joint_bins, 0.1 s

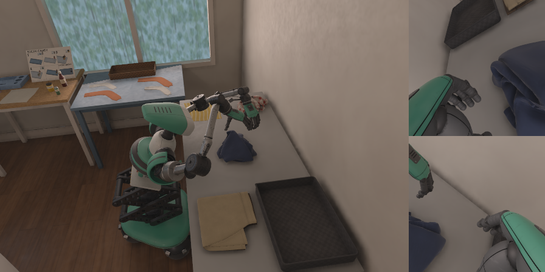R joints 160 38 -79 88 -86 104 -130, 556 -138 280, 0 0 -100, 100 0 0, 96, tips 15 -12 123, 21 106 124, 4 106 125, -13 107 122, -28 104 102. L joints 131 25 -74 59 110 -85 -32, 683 68 126, -1 1 -100, -32 95 1, 50, tips 15 -15 124, 21 -79 125, 4 -79 125, -12 -80 122, -27 -82 109. Torso joints 31. Base. Camera 290 -1300 1173, 6 78 -62, 99 -12 -6

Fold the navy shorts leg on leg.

128 128 128 128 128 128 128 255 128 128 128 128 128 128 128 128 128 128 128 128 128 128 128 127 125 128 125 128 128 124 132 128 128 128 128 128 128 128 128 128 128 128 128 128 128 128 128 128 128 128
